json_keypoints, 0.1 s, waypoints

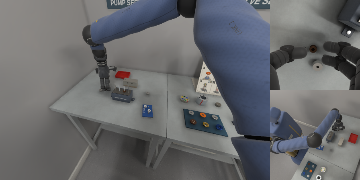R 693 236 28, 0 0 -100, -98 -17 0, 29, tips 0 -27 159, 15 25 160, -15 25 160. Base. Head 3 40. Camera 141 3 478, 76 4 -65, 5 -100 0
{"arm": {"points": [692.7, 236.4, 148.5, 716.6, 240.7, 28.4, 668.5, 232.2, 28.5], "thumb": [0.0, -26.6, 158.7], "index": [15.2, 24.7, 160.4], "middle": [-15.2, 24.8, 160.3]}, "base": [0.0, 0.0, 0.000], "head": [0.053, 0.701]}

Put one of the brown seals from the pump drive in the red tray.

{"arm": {"points": [697.1, 243.6, 140.0, 715.0, 249.9, 20.1, 680.2, 237.5, 19.9], "thumb": [0.0, -20.5, 158.6], "index": [15.2, 18.2, 160.5], "middle": [-15.2, 18.3, 160.3]}, "base": [-0.1, 0.0, 0.000], "head": [0.055, 0.701]}
